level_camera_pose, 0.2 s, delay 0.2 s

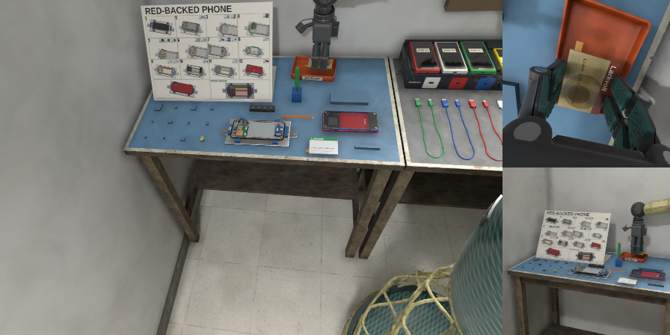R 173 707 963, 1 100 0, 24 0 97, 62. Base. Camera 1585, -8 81 59, 100 9 0
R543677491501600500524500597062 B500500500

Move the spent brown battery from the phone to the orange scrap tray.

R543681491501600500524500597057
